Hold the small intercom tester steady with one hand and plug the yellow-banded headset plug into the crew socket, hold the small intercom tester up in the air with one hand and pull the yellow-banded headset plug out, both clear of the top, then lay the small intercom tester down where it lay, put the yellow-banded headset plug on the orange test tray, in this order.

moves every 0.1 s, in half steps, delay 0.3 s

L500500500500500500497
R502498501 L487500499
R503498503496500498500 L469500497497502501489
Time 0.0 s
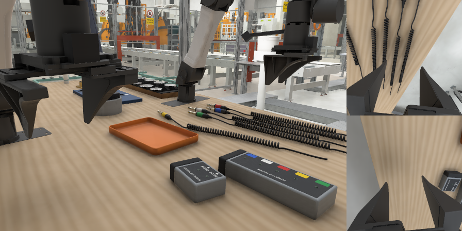C516 R464531339499600502572499570075 L570531442499600500572501570075

R517500512492504499500 L436506501499506502500
R536506527486506498500 L399508502498510504492
R568510545477508497500 L372514503500512504500
R594514559469512491500 L358518506500512504491
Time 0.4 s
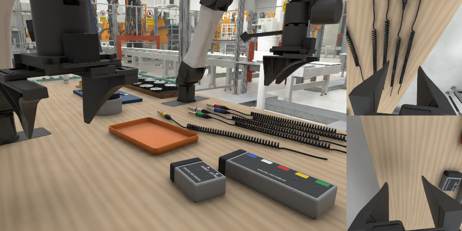C516 R464531339500600501572500570075 L567532442498600500572501569064

R613524567464516488500 L353522508502514505500
R618536571464518487500 L349524506505514504492
R616536570466518483500 L349524506505514504500
R614536569467518477500 L348522508505514504497
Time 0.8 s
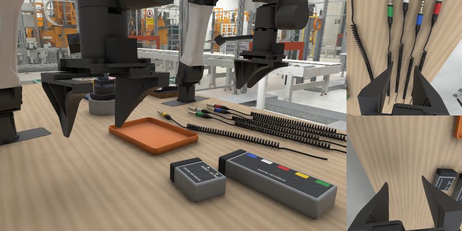C516 R476534347502599488576507565075 L546535442496600501577503563047

R598536556471518472500 L351528511507514503500
R574536535474518469500 L357538512512512503500
R549536513480516472500 L373544512512512503500
R527532492484512476500 L397546512512512503500
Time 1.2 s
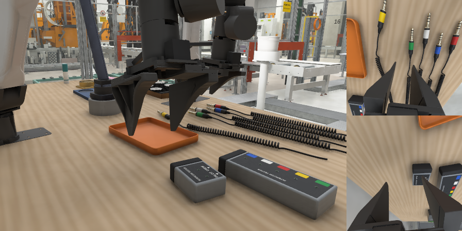C516 R496538358512594467583508554075 L521539442493600505583503556036

R515518485487508484500 L425544511510512502500
R509508489493504491500 L452536510508508501500
R506498492 L473524508506504501500
L485514504504502500500
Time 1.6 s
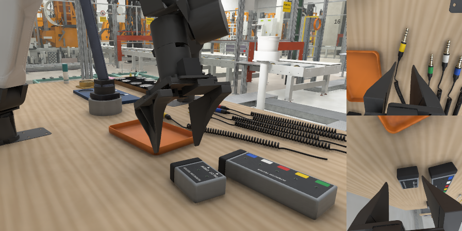C516 R504546360521588457589502546075 L501546443493599511587501549036

hold
L494508504
hold
R502506496 L501514503503502499500
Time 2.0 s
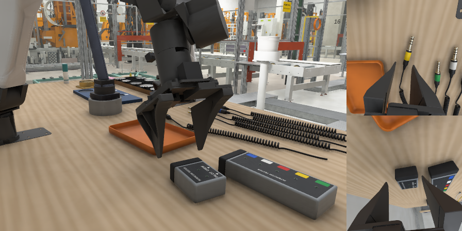C516 R505547359522587455589501546075 L496549444493599513589500547036

R505522493501500498497 L510522502502506496500
R509536489 L511532505502508494500
R513546486 L510540507502508494500
R512550483502500501500 L508540508
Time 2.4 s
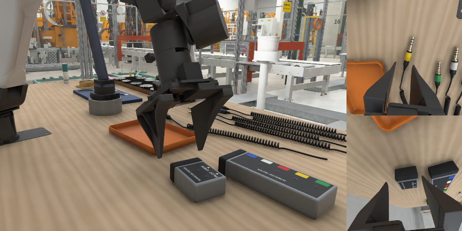C516 R505547359523586455589501546075 L496549444494599513589500546036

R505546483 L506534507
R501534487 L505524504
hold
hold
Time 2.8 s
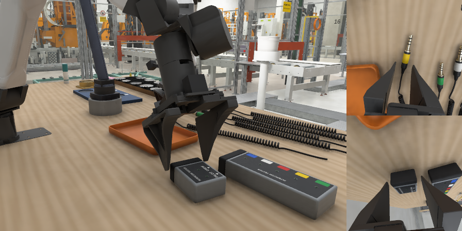C516 R508552357524586455589499546072 L498555444496599513590498543036

hold
R498514499501498503460 L504508506503502499464
R498514499501498503460
R496514498502500501460 L502508505
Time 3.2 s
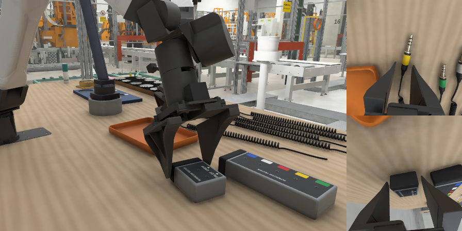C516 R508554356524586455589499546072 L498556444496599513590498543036

R496512498502500501490
R496512498502500501490
R496514498501500503490
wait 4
R501494498501500498500 L502488501498504499500
R505478498500498496500 L502468496494508499500
R505468498502496496500 L499446493491516500500
R503460497501492498500 L492430488486526503500
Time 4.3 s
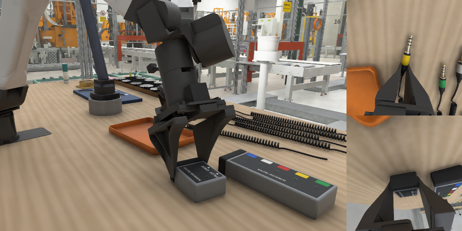C516 R508554356524586455589499546055 L498556444496599513590498543013

R505452498503482499500 L481432483481542505500
R511444496503472497500 L472440479476556505500
R515438496506462496500 L465454476473570506500
R513438495505452498500 L459460474470580504500
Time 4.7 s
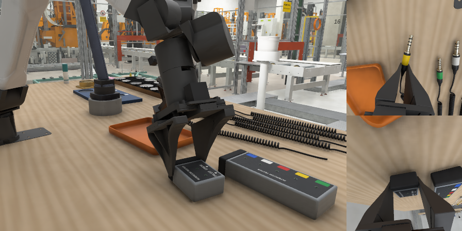C516 R507553356523587457587500549055 L497549444496599510594500534013

R512442498505442498500 L455462474468586503500
R505446504507438499500 L453462473466586503500
R494454519508436497500 L451462472465586500500
R483460534509434495500 L451464472464586497500
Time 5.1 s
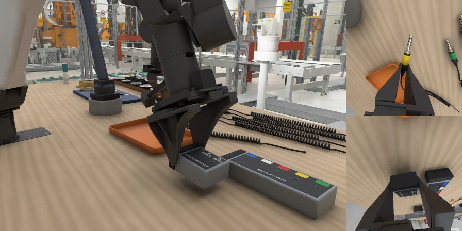C516 R508548357530590468573500568055 L491543440495600498600505493013

R472458549506432492500 L451466472464586497500
R460460561506430492500 L451466472465586496500
R453464567505432489500 L450466474463584495500
R451468572504432486500 L449466478461584494500
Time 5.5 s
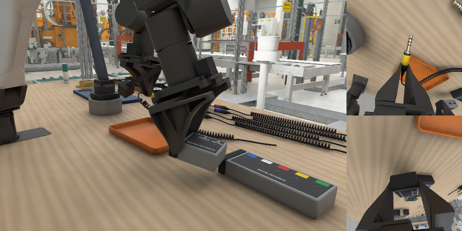C516 R506544362537592487542496591055 L484538437490598484583499445013

R450468579505432485500 L449468478460582491500
R453466578504432480500 L450470478459582489500
R453464578503434477500 L452472479460580487500
R451464577502436475500 L452470479457580488500
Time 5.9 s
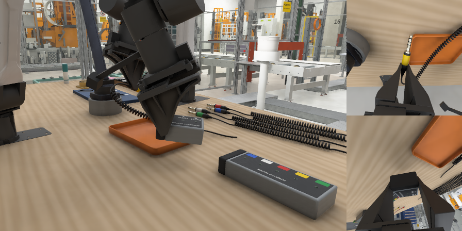C516 R498539372543590506503492600055 L475533433482594471547483413013

R449466576504436471500 L452468479455578487500
R448466573503436469500 L455468478454576486500
R453468569502442470500 L463470475455570487500
R460472561503450473500 L477476473457564488500
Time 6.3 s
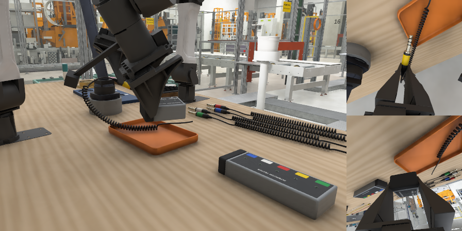C516 R489534385547585525465492593055 L467529430473588462501460408013

R473478547502462479500 L493480471465552491500
R482484531502474486500 L506486470475538493500
R492488518502486490500 L515488471482522496500
R497490512 L515492476487514499500
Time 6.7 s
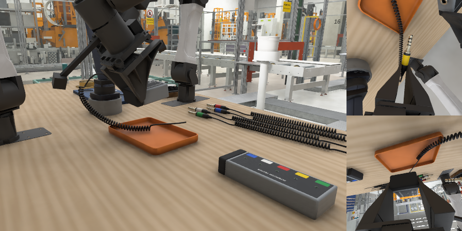C516 R481530395548577541436498577055 L462526426463581454463442428013

L508492486
hold
hold
hold
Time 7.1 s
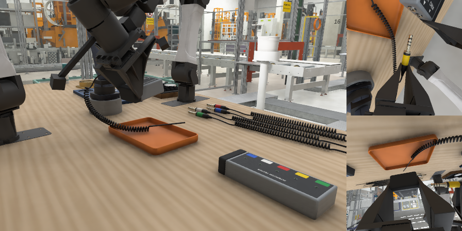C516 R480530397548576544431501573055 L465525421460578453451438438013

L501502494499502502500
L504510491502504501500
L506516485
L509518480502506501500
L508516482499506502500
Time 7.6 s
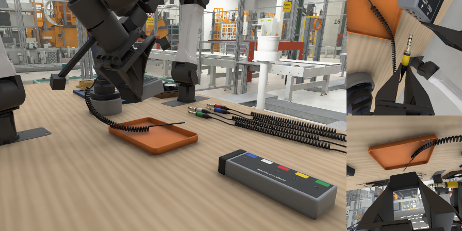C516 R480530397548576544431501573055 L465525421460578453451438439013

L508512486499506502500
L503510493
hold
hold
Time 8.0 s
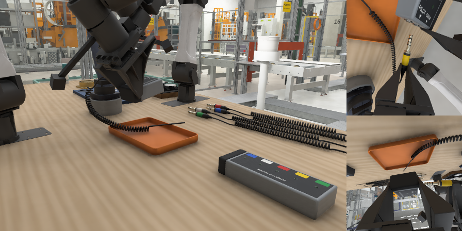C516 R480530397548576544431501573055 L467527418458578454450438440013

hold
L501502492
L504496486499502502500
L508494482
L509492480
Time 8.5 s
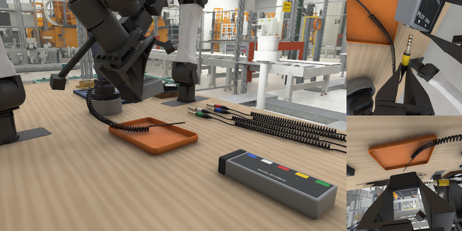C516 R480530397548576544431501573055 L468527418458578454450438440013

L508488482
L504486486
L505484485
L505480485494498498500
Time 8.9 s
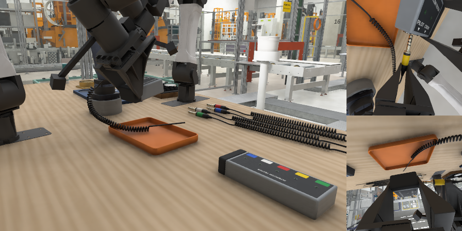C516 R480530397548576544431501573055 L469528416458579455449438440013

L504480486488500493500
L503484488479502489500
L505490489474504484500
L508498491472504484500
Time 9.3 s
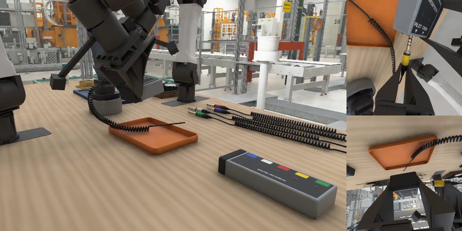C516 R480530397548576544431501573055 L470527416457579456449438440013

L511500490478502486500
L512500488484500491500
L507498488493500497500
L502498490
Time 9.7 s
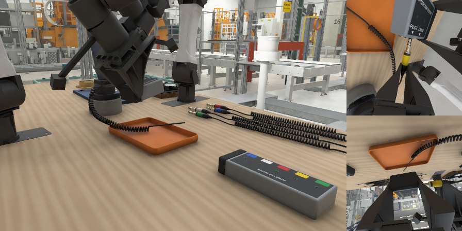C516 R480530397548576544431501573055 L470528415462578450443438446013

L500498489497502501500
hold
hold
L500498491
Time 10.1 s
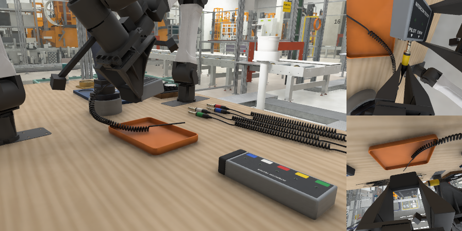C516 R480530397548576544431501573055 L471529414464577447441438449013

R497492512505496498500 L502498490496500498500
R487496520508494501500 L512498483492494494500
R472500534514494508500 L526498474487488490500
R448506554524492521500 L556488457479476484500
R422510575532490531500 L587474440470464478500
R395510596543486543500 L611454420465454476500
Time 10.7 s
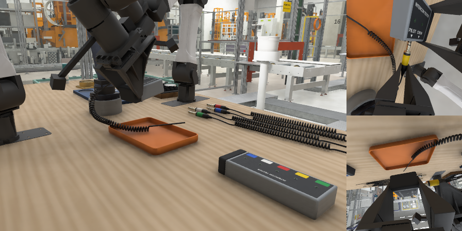C516 R480530397548576544431501572055 L472529414464577447441438449013

R369510615553484554500 L635434406459446474500
R342508632563482567500 L657420394456438470500
R316504647571482577500 L678406386451430468500
R302500658577482584500 L688396383448426469500
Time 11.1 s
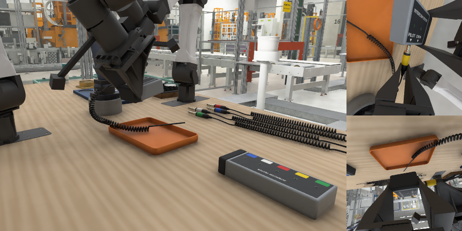C516 R479530397547576545431500572055 L473529412467576444441437449013

R296498662580482587500 L689392391446426468500
R307502658578482586500 L678396397449428471500
R328506645574484580500 L660404404454436476500
R374510613559486560500 L613422431464452482500
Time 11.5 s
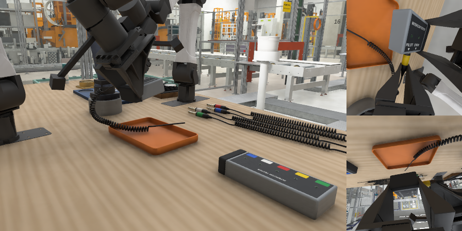C516 R479529397548576544430503572055 L476529408469576443441438449013

R427512573540488537500 L562444462477470492500
R476500531521494516500 L514470497491490500500
R513488495503500497500 L475492528503506508500
R523482482498502490500 L464498532505510509500
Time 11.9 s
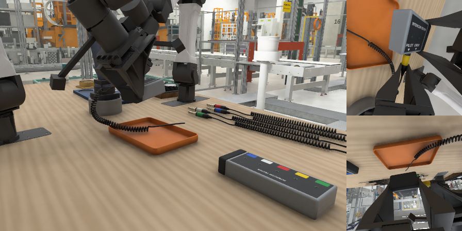C516 R480530396549576543431503573055 L477529408467577445441438448013

R521484481495504491500 L463500530506512507500
R509484495498502495500 L482498512501506503500
R498484506502500496500 L495494496498502499500
R495484507502500496500 L500494491496500498500
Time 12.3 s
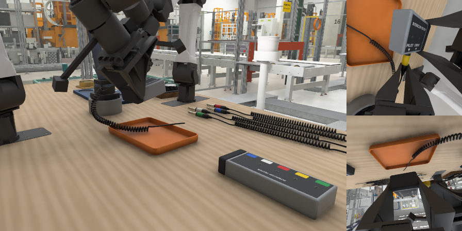C516 R481530396549575545431501572055 L475529411464577447443437447013

R496484505
hold
hold
R520482485496502489500 L483500514503506503500
R545478463488504482500 L466506533508514508500
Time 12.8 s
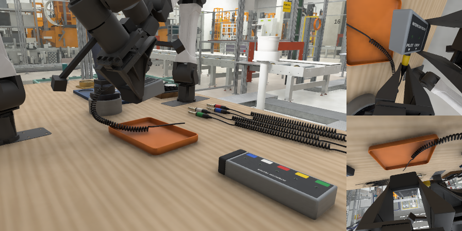C516 R480530396548575545431501572055 L475529410464577447442437448013

R575464432475510467500 L440514559518524514500
R608448397462518453500 L415524585527536518500
R634424367448524440500 L390532612535548524500
R658400338436532426500 L370538633542558529500
R670384321430534419500 L360538646546562531500
R669380316429534419500 L363534645
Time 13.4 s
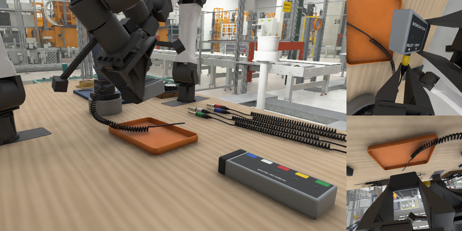C516 R481530396548575545431501573055 L474529411463577448443437447013

R639408356448524438500 L391520610530544522500
R546464470495498482500 L481494524499500502500
R462528558528480525500 L552478460477466488500
R429552578541478542500 L564474447472462484500
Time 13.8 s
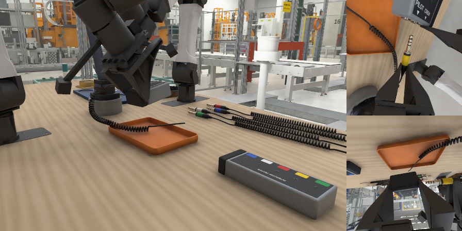C516 R489529386558575532437516576055 L464532421453579460439438450013

R448532558530486531500 L546478464479472489500
R477506533 L527484479
R501492513
hold
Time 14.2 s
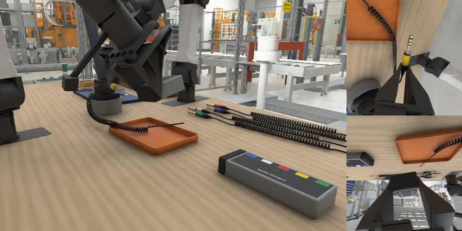C516 R489529387554575539434509574055 L465530420459578453440438449013

R508492506503498497500 L505494498
R514496497501508503500 L515494496497500503500
R521502487500520509500 L527494492497502501500
R530506472498538519500 L538492488
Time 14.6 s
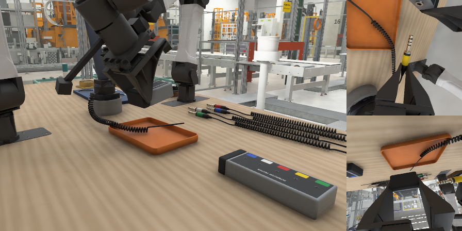C516 R485531390548576544432500573055 L468529418464577448441438448013

R538508462497554523500 L538492488
R544508458496566524500 L529494493
R548508455496572524500
R549508454496576520500
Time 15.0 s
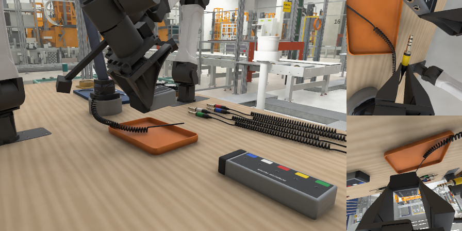C516 R487533387546581537444494583055 L472529417464577447441437449013

R551508453493578517500
R550510450493580512500
R550510450492580508500
R549510452490580502500
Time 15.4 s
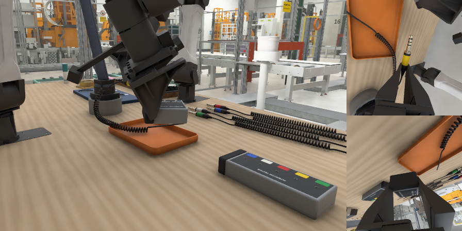C516 R492536379542589516485490598055 L475528416464577447441437449013

R548510451489580500500
R548510449487580494500
R548510449485580489500
R548510449484580487500
